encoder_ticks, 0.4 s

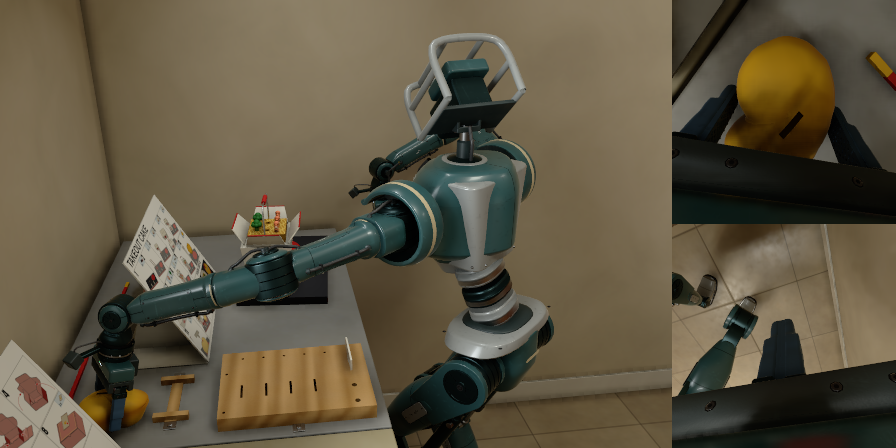R joints 108 43 -122 112 -84 67 -160, 416 -188 55, -1 1 -100, 69 -73 -1, 0. L joints 84 85 -105 48 -86 63 42, 328 782 30, 8 24 -97, 97 -22 2, 87. Torso joints 340. Base. Camera -698 1220 836, 63 -68 -38, -74 -67 -2
3277,2541,656,3325,1088,2809,233,0,3007,3013,858,2596,1072,2762,2530,87,340,0,0,2048

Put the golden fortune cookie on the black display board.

3277,2543,656,3326,1088,2808,233,0,3034,3027,878,2614,1036,2796,2536,84,341,0,0,2048
